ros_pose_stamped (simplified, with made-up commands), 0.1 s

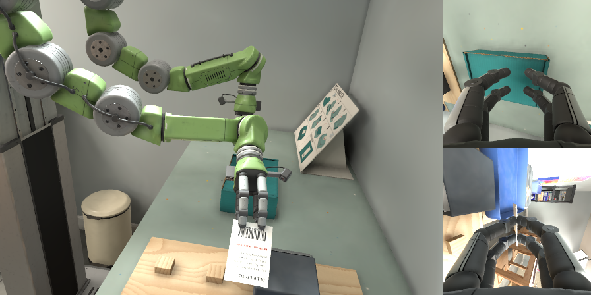R 585 -296 998, 12 -91 -39, 5 -39 92, 0, tips 18 -6 146, 18 5 147, -18 5 146, -18 -6 146. L 527 166 974, 0 -23 -97, 1 97 -23, 23, tips 19 20 147, 18 -19 147, -18 -20 147, -18 20 147. Base. Camera 575 -811 1381, -10 91 -41, 99 14 7
right_pose: {position: {x: 0.5854, y: -0.2958, z: 0.9981}, orientation: {x: 0.833, y: 0.055, z: 0.037, w: 0.549}}
right_gripper: {position: 0.0000}
right_thumb: {thumb_x: 0.0181, thumb_y: -0.0058, thumb_z: 0.1458}
right_index: {index_x: 0.0184, index_y: 0.0054, index_z: 0.1465}
right_middle: {middle_x: -0.0184, middle_y: 0.0051, middle_z: 0.1462}
right_ring: {ring_x: -0.0184, ring_y: -0.0062, ring_z: 0.1457}
left_pose: {position: {x: 0.5271, y: 0.1658, z: 0.9744}, orientation: {x: -0.004, y: -0.993, z: 0.116, w: 0.000}}
left_gripper: {position: 0.0233}
left_thumb: {thumb_x: 0.0188, thumb_y: 0.0198, thumb_z: 0.1466}
left_index: {index_x: 0.0184, index_y: -0.0195, index_z: 0.1466}
left_middle: {middle_x: -0.0184, middle_y: -0.0199, middle_z: 0.1467}
left_ring: {ring_x: -0.0184, ring_y: 0.0198, ring_z: 0.1466}
base: {forward: 0.0000, left: 0.0000, turn_left: 0.000}

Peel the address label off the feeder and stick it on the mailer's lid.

right_pose: {position: {x: 0.5940, y: -0.2865, z: 0.9961}, orientation: {x: 0.831, y: 0.058, z: 0.034, w: 0.553}}
right_thumb: {thumb_x: 0.0181, thumb_y: 0.0046, thumb_z: 0.1408}
right_index: {index_x: 0.0184, index_y: -0.0115, index_z: 0.1381}
right_middle: {middle_x: -0.0184, middle_y: -0.0107, middle_z: 0.1379}
right_ring: {ring_x: -0.0184, ring_y: 0.0082, ring_z: 0.1388}
left_pose: {position: {x: 0.5352, y: 0.1746, z: 0.9683}, orientation: {x: -0.003, y: -0.993, z: 0.121, w: 0.004}}
left_gripper: {position: 0.0237}
left_index: {index_x: 0.0184, index_y: -0.0198, index_z: 0.1467}
left_middle: {middle_x: -0.0184, middle_y: -0.0197, middle_z: 0.1469}
left_ring: {ring_x: -0.0184, ring_y: 0.0197, ring_z: 0.1468}
base: {forward: 0.0018, left: 0.0019, turn_left: 0.000}
